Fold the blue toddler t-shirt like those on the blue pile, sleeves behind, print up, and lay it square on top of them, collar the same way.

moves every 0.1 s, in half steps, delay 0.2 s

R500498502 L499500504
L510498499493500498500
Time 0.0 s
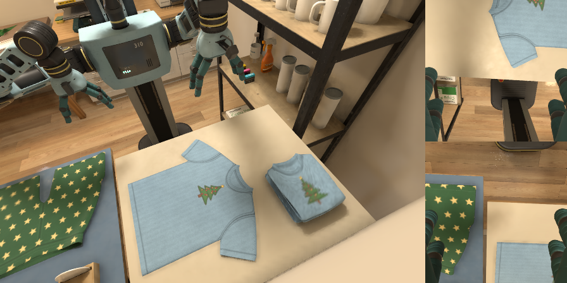C551 R394603372500600500590500544112t519434631i519566631m481566631r481434631e326583372 L500580366500600500410500457112t519566631i519434631m481434631r481566631e489559434

L529496493483500492500
L546494486474500488500
L558492483467500486500
L561490482465500484500
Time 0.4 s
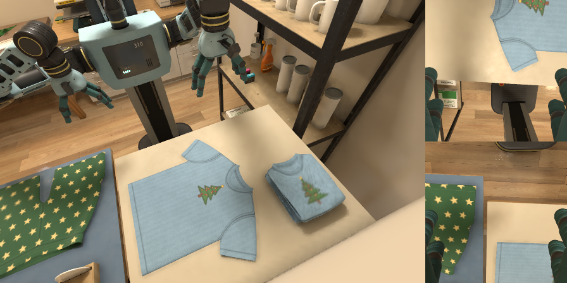C551 R394603372500600500590500544112t519434631i519566631m481566631r481434631e326583372 L502580365502600496410500457112t519566631i519434631m481434631r481566631e490559435

L561490482464500482500
L561492480464500482500
R499500502 L561492480464500482500
L561492480465500484500
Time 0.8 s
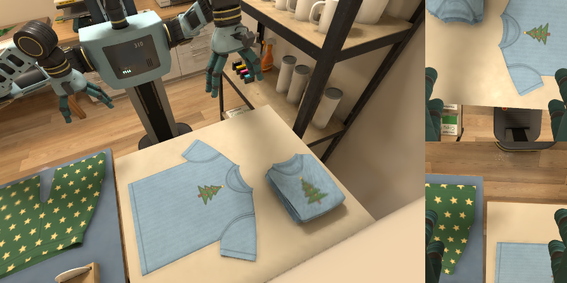C551 R394603372500600500590500544112t519434631i519566631m481566631r481434631e326583372 L512578361511597478410500456112t519566631i519434631m481434631r481566631e499558441

L561492480465500484500
L561492480465500484500
L561492478464500482500
L561492478464500482500
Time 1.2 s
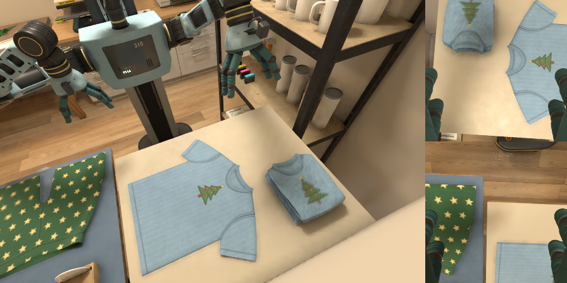C551 R394603372500600500590500544112t519434631i519566631m481566631r481434631e326583372 L522577357519590460410500456112t519566631i519434631m481434631r481566631e506559448

L561492480464500482500
L550494485472500487500
L531496492482500492500
hold
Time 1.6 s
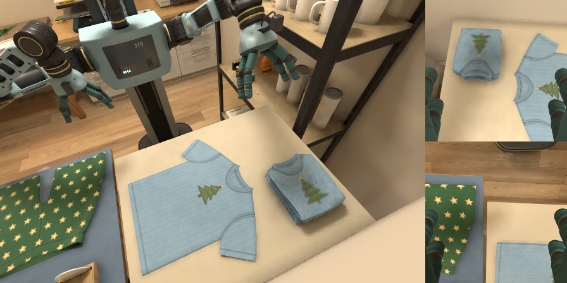C551 R394603372500600500590500544112t519434631i519566631m481566631r481434631e326583372 L532576352527578444410500456112t519566631i519434631m481434631r481566631e511561453

hold
hold
hold
hold
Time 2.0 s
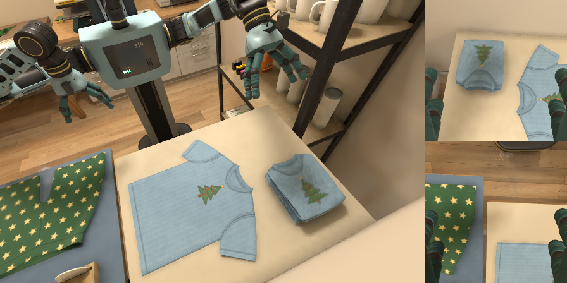C551 R394603372500600500590500544112t519434631i519566631m481566631r481434631e326583372 L534575351529575440410500456112t519566631i519434631m481434631r481566631e514563456

hold
hold
L499498504
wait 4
L497498505 B501500500
L496498509 B503500500
L493498514 B506500500
L492500518 B508500500
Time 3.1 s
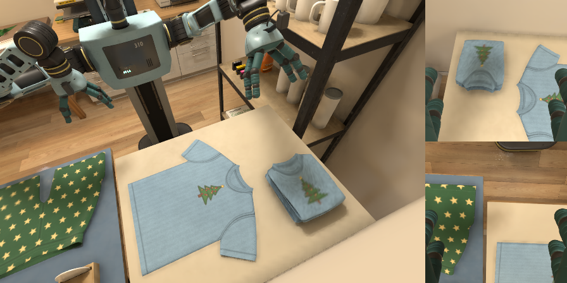C551 R394603372500600500590500544112t519434631i519566631m481566631r481434631e326583372 L534575352529574440410500456112t519566631i519434631m481434631r481566631e514563456

L489500521 B510500500
L487500528 B512500500
L484498533 B513500500
L482500536 B514500500
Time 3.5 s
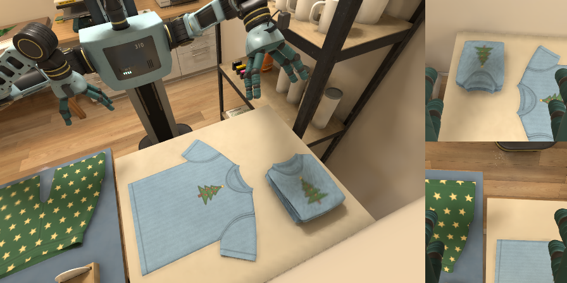C551 R395603369500600500590500544112t519434631i519566631m481566631r481434631e327583369 L535575351529574440410500456112t519566631i519434631m481434631r481566631e516563455

L483498537 B515500500
L481498540 B515500500
L481500538 B515500500
L479498540 B515500500
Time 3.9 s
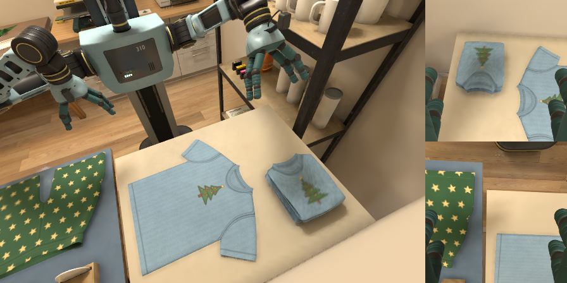C551 R398603364500600500590500544112t519434631i519566631m481566631r481434631e330583363 L535575351529574440410500456112t519566631i519434631m481434631r481566631e521563455

L481498540e508498531 B515500500
L483500537 B514500500
L484500533 B513500500
L483500531 B511500500
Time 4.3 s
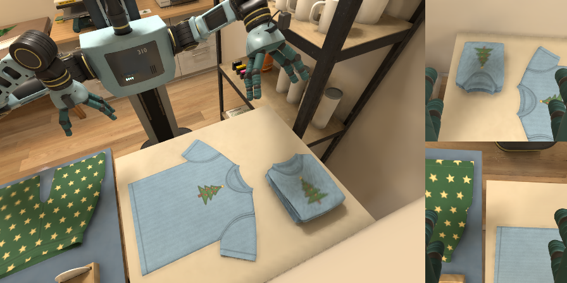C551 R401603358500600500590500544112t519434631i519566631m481566631r481434631e333583357 L535575351529574440410500456112t519566631i519434631m481434631r481566631e526563454

L486498526 B509500500
L488498524 B507500500
L492498518 B505500500
L495498512
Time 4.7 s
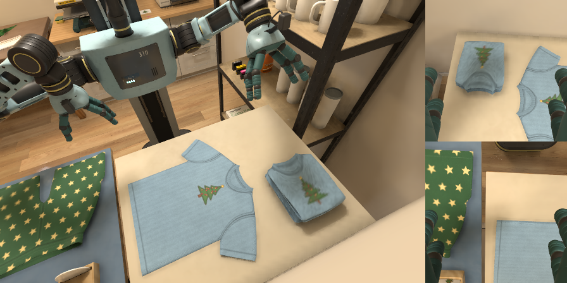C551 R403603353500600500590500544112t519434631i519566631m481566631r481434631e335583353 L535575351529574440410500456112t519566631i519434631m481434631r481566631e530564454

L496498507
hold
hold
hold
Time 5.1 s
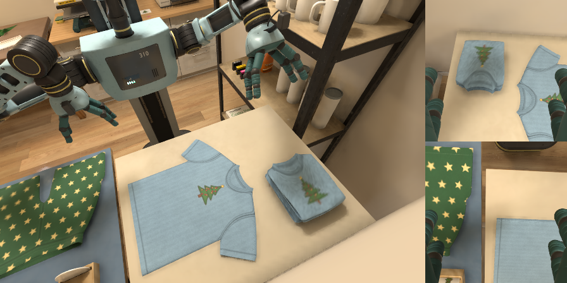C551 R404603352500600500590500544112t519434631i519566631m481566631r481434631e335583352 L535575352529574440410500456112t519566631i519434631m481434631r481566631e531564454

hold
hold
R499500502 L499500502
Re496494501 Le502492501
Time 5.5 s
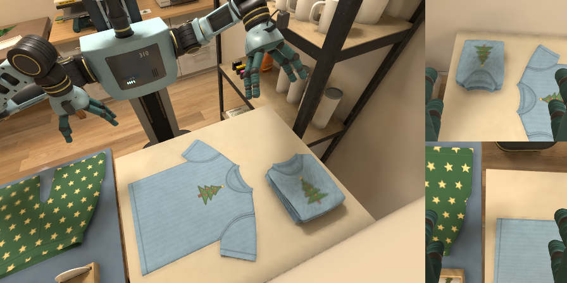C551 R404603352500600500590500544112t519434631i519566631m481566631r481434631e335583352 L534575352529575440410500456112t519566631i519434631m481434631r481566631e530564455

Re494488501 Le505486503
Re490480502 Le508480506
R499502502e488476503 Le510476506
Re488472503 Le510472508
Re486470503 Le510468508
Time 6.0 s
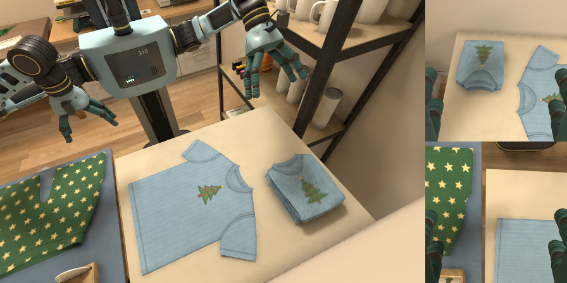C551 R404603352500600500590500544112t519434631i519566631m481566631r481434631e335581352 L534575352529574440410500456112t519566631i519434631m481434631r481566631e531562455

Re486468503 Le510466508
Re488466503 Le510464508
R499498502e488466503 Le510464506
Re489466505 Le508464506
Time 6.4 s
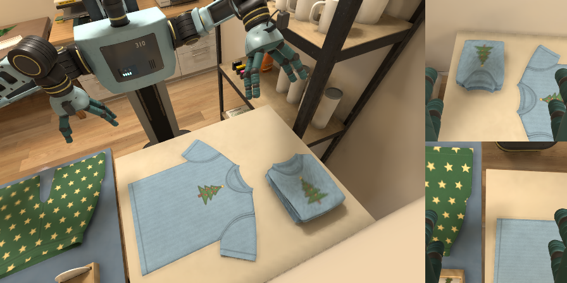C551 R404604352500600500590500544112t519434631i519566631m481566631r481434631e333577353 L534575352529574440410500456112t519566631i519434631m481434631r481566631e533557457

Re491468504 Le507466504
R499498502e493470504 L499498502e505470503
Re493474504 Le505474503
hold
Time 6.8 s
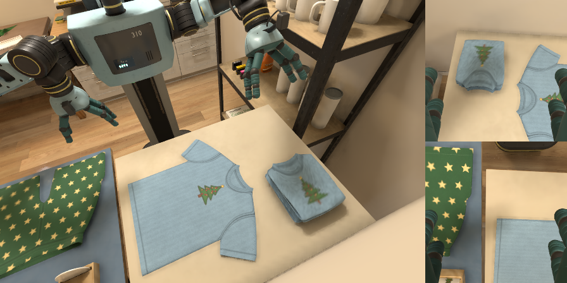C551 R404604352500600500590500544112t519434631i519566631m481566631r481434631e331571353 L534576352529574440410500456112t519566631i519434631m481434631r481566631e534552458

R499496502e498486500 L499496502e502486500
hold
hold
L499498502
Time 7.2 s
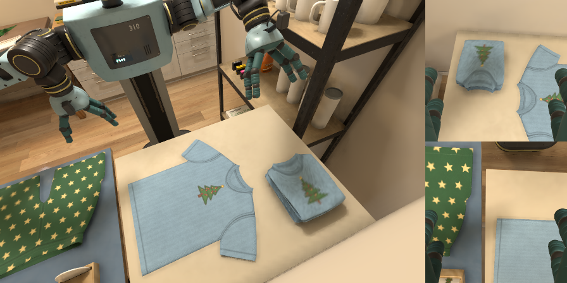C551 R404603352500600500590500544112t519434631i519566631m481566631r481434631e330568354 L534576352529574440410500456112t519566631i519434631m481434631r481566631e535549458

hold
hold
R506508492500488500500t500507500i500493500m500493500r500507500 L488514501501488506500t500493500i500507500m500507500r500493500
R513518484500476500500t500512500i500488500m500488500r500512500 L477530500505478511500t500488500i500512500m500512500r500488500
R517524477500466500500t500512500 L468544498506468517500t500488500i500512500m500512500r500488500
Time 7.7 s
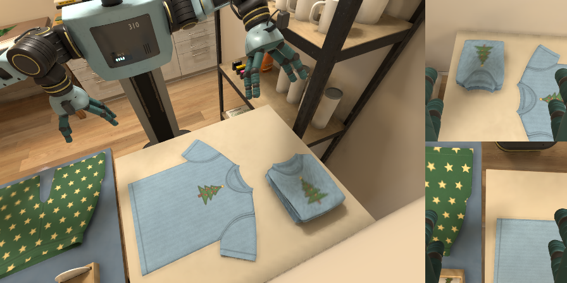C551 R404603352500600500590500544112t519434631i519566631m481566631r481434631e329567354 L534575352529575440410500456112t519566631i519434631m481434631r481566631e535548459

R520528472500462500500t500511499i500489499m500489499r500511499 L466550496507464519500t500489500i500511500m500511500r500489500
R520528472500462500500t500511500i500489500m500489500r500511500 L466552496507462519500t500489500i500511500m500511500r500489500
R520528474498462499500t500511500i500489500m500489500r500511500 L467552498507464519500t500489500i500511500m500511500r500489500
R520526474498462499500t500512500i500488500m500488500r500512500 L467552498507464519500t500489500i500511500m500511500r500489500
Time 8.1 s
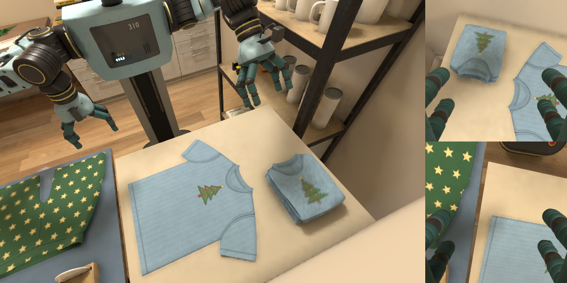C551 R406607348500600501581500559087t519449631i519552631m481552631r481448631e332569352 L530582351532579448419494442088t519551631i519447631m481447631r481553631e534547454

R520528474498462499500t500512500i500489500m500489500r500511500 L465552499507464519500t500489500i500511500m500511500r500489500
R520528474500460500500t500511500i500489500m500489500r500511500 L465550499507462519500t500489500i500511500m500511500r500489500
R520528472500460500500t500505500i500490500m500490500r500510500 L465552499507462521500t500495500i500510500m500510500r500490500e484496453
R520528472500462500500t500504500i500495500m500495500r500505500 L467550498507462521500t500495500i500505500m500505500r500495500
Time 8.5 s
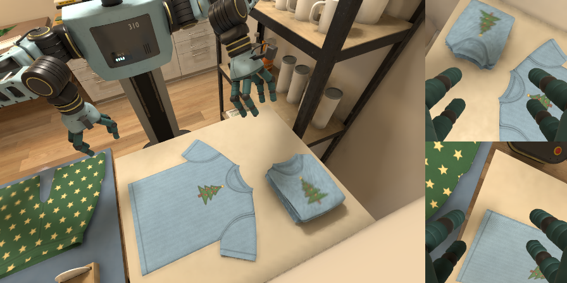C551 R410612344500600500567500575060t519463631i519539631m481539631r481460631e335571351 L525591351533584457433489426062t519538631i519460631m481460631r481540631e532547448

R520528474498462499500t500501500i500499500m500499500r500501500 L467552498507464519500t500499500i500501500m500501500r500499500
R520528474498462499500t500507499i500492499m500492499r500508499 L467552498509464518500t500492498i500510498m500510498r500490498
R520528474498460499500t500501500i500499500m500499500r500501500 L467552498507464519500t500499500i500502500m500502500r500498500
R520528474500460500500i500499500m500499500r500501500 L467552498507464521500t500492499i500512498m500512498r500488498
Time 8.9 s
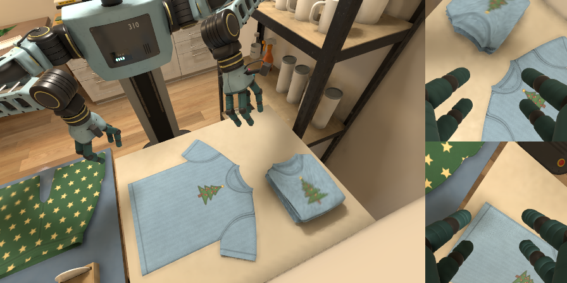C551 R413616339500600501549500587049t519468631i519533631m481533631r481467631e338573349 L520600351531589468452486414050t519532631i519466631m481466631r481534631e530546441

R520526474500462500500 L467552498507464521500t500502500i500498500m500498500r500502500
R520526472500462500500 L467552498507464519500t500502500
R520526472498462499500 L467552498507464519500
R520528474498460499500 L467550498507462519500
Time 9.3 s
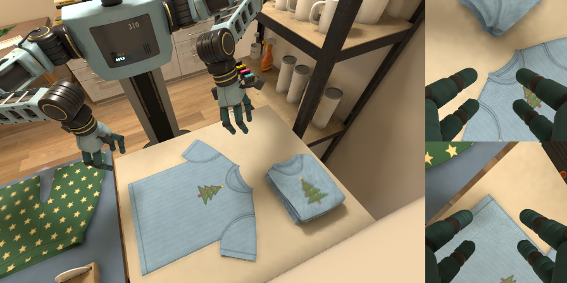C551 R416621334500600501529499596046t519469631i519531631m481531631r481469631e341574348 L514608350527594478471485405039t519528631i519473630m481473630r481527630e528548434

R520528474498460499500 L467552498507462519500
R520528474498462500500 L467552498507462519500
R520528474500462500500 L467552498507464519500
R520528474500462500500 L467552498507464521500
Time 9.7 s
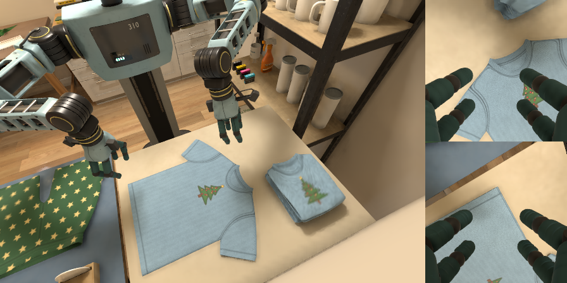C551 R420626330500600500508500600046t519469631i519531631m481531631r481469631e345576347 L509617350521597486493488401045t519531631i519469631m481469631r481531631e526552429

R520528474500462498500 L468552498507464521500
R522528474498460499500 L468552498507464521500
R520528474498460499500 L467552500507464519500
R520526474498460500500 L467552500507462519500
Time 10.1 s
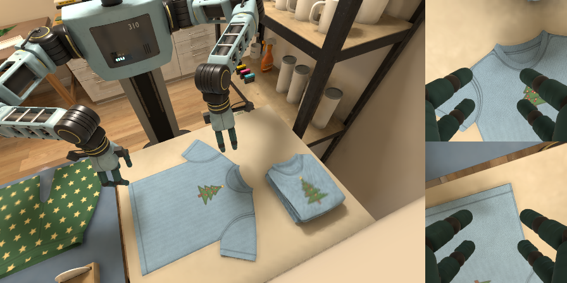C551 R423630325500600501487499599046t519469631i519531631m481531631r481469631e349578346 L504625349512599494514492401045t519531631i519469631m481469631r481531631e524556424

R520524474498464500500 L469550500507464519500
R514518482500474500500 L477536500503474514500
hold
hold
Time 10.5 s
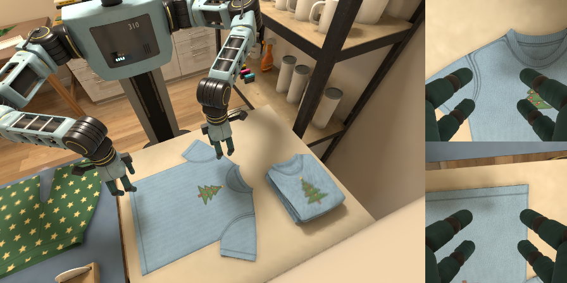C551 R426635321499600500466500594046t519469631i519531631m481531631r481469631e354579346 L499634349502600500534499406045t519531631i519469631m481469631r481531631e522561420

R500500500498498499500
hold
hold
R498528500 L503528503e497508495
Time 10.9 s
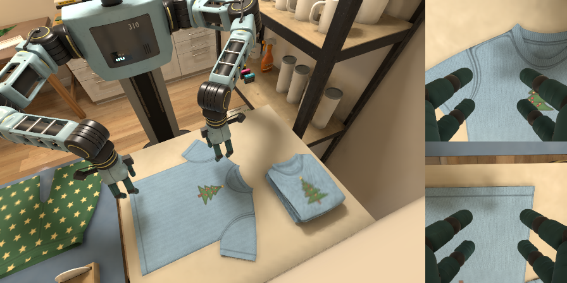C551 R427635320500600500462500592046t519469631i519531631m481531631r481469631e355580346 L497635349500600500538500407045t519531631i519469631m481469631r481531631e522563420

R498556500 L505558503
R498580500 L505580503
R498586500 L504586501
R499580502 L502580501
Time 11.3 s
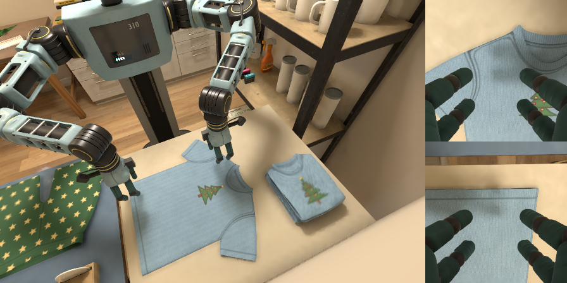C551 R427641320500600500462500592046t519469631i519531631m481531631r481469631e355581346 L498640349500600500538500407046t519531631i519469631m481469631r481531631e522564419

R499566502 L499566502
R499548502 L499548504
R499534502 L499534504
R499524502 L499524504
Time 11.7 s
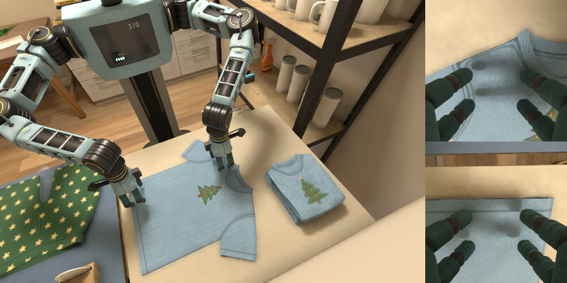C551 R427653319500600500462500593046t519469631i519531631m481531631r481469631e356586347 L498653349500600500538500407046t519531631i519469631m481469631r481531631e520570417

R500516502 L500518502
R500510502
hold
hold
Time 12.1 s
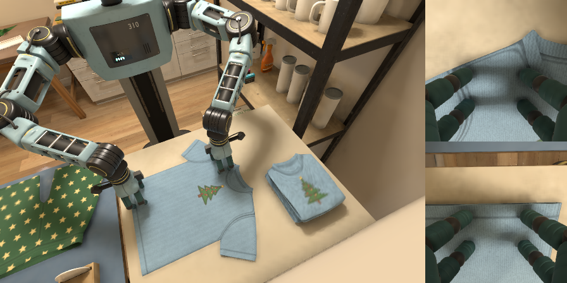C551 R427656319500600500462500593046t519469631i519531631m481531631r481469631e357588347 L498657349500600500538500407045t519531631i519469631m481469631r481531631e520572417

Rt500505500i500495500m500495500r500505500 L500504500t500495500i500504500m500504500r500496500
R500506502
Rt500505500 Lr500496500
Rt500505500i500495500m500495500r500505500 Lt500495500i500504500m500504500r500496500
Rt500505500i500495500m500495500r500505500 Li500504500m500504500r500496500
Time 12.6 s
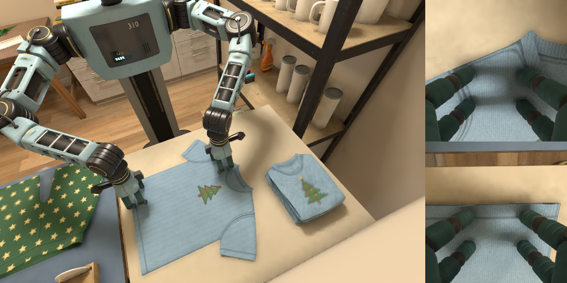C551 R427656319500600500462500592042t519472631i519530631m481530631r481470631e357588347 L498657349500600499538500407041t519528631i519471631m481470631r481529631e520573417

Rt500505500i500495500m500495500r500505500 Lt500496500i500504500r500496500
Rt500505500i500495500m500495500r500505500 Lt500496500i500504500m500504500r500496500
Rt500505500i500495500m500495500r500505500 Lt500496500i500504500m500504500r500496500
Rt500505500i500495500m500495500r500505500 Lt500496500i500504500r500496500
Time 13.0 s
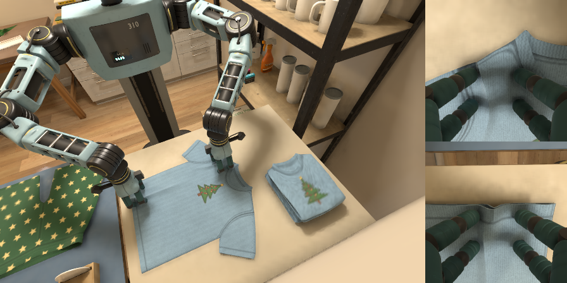C551 R427656319500600500462500592033t519477631i519525631m481525631r481475631e357588347 L498657349500600499538499407033t519524631i519475631m481473631r481525631e520573417

Rt500505500i500495500m500495500r500505500 Lt500496500i500504500m500499500r500501500
Rt500505500i500495500m500495500r500505500 Lt500496500i500504500
Rt500505500i500495500m500495500r500505500 Lt500496500i500504500
Rt500505500i500495500m500495500r500505500 Lt500496500i500499500
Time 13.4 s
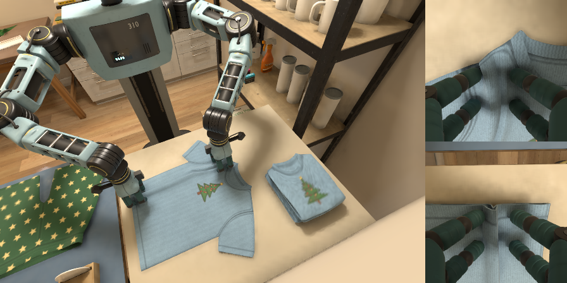C551 R427656319500600499462501592022t519482631i519521631m481521631r481480631e357588347 L498657349500600499538499407025t519520631i519478631m481476631r481522631e520573417

Rt500505500i500496500m500501500r500505500 Lt500496501
Rt500505500i500496500r500505500 Lt500496501
Rt500505500i500496500r500505500 Lt500495498i500509498m500508499r500492498
Rt500505500i500496500r500505500 L499504504t500484492i500527489m500526491r500474490
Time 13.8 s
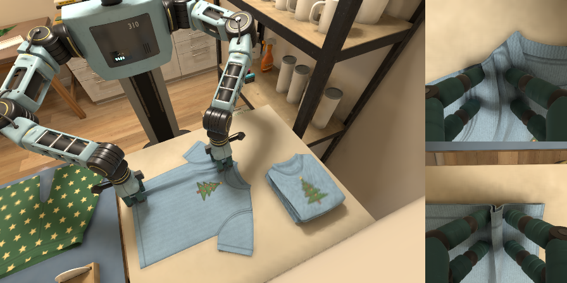C551 R427656319500600499462501592012t519488631i519516631m481517631r481485631e357588347 L498657349500600499538499407020t519516631i519480631m481475630r481523630e520573417

Rt500505500i500496500r500504500 Lt500475486i500540477m500540480r500460479
Rt500505500i500496500r500504500 Lt500476486i500537475m500538477r500463477
Rt500505500i500495500r500504500 Lt500477487m500528482r500473482
Rt500501500i500499500r500504501 Li500533477
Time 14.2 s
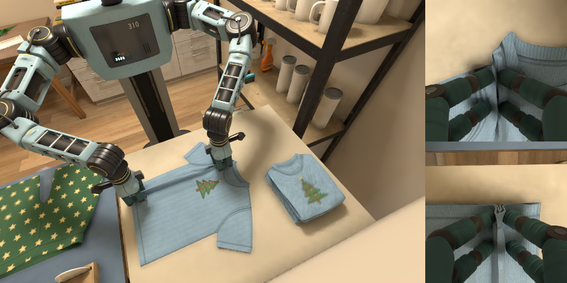C551 R427656319500600499462501593004t519493631i519513631m481518631r481490631e357588347 L498657349500600500538500407001t519508628i519491628m481491626r481507625e520573417

Rt500500499r500504500
Rr500505500 Lt500477486m500528481r500472481
Rr500505500 Li500534476
Rt500507497i500489496m500491497r500509495
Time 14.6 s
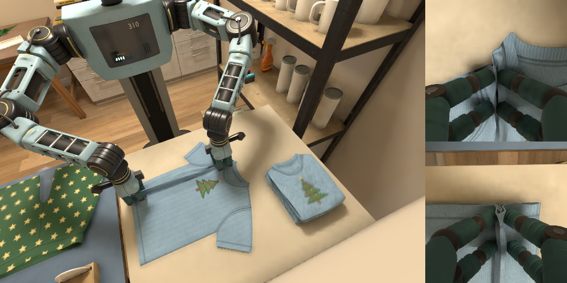C551 R427656319500600499462501593003t519494632i519513632m481518631r481494631e357588347 L498657349500600500538500407000t519508628i519491628m481492627r481507626e520573417

Rt500518491i500473486m500474489r500523485
Rt500526483i500461473m500462477r500533471
Rt500528481i500459470m500461474r500535469
Ri500460470
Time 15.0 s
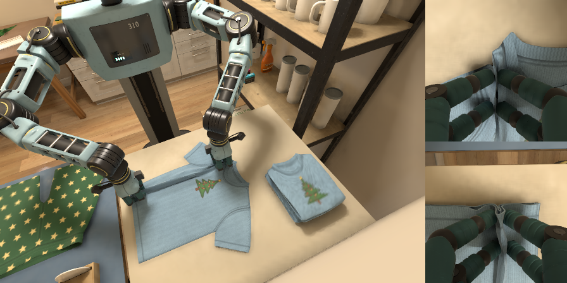C551 R427656319500600500462500593001t519495631i519512631m481516630r481499630e357588347 L498657349500600500538500407000t519508628i519491628m481491627r481507626e520573417

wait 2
R499496502 L498490500
R498484500 L500480500
R498472499 L501466498
R499458496498500499500 L503456497496500499500
R500448494493500498500 L505448495493500498500
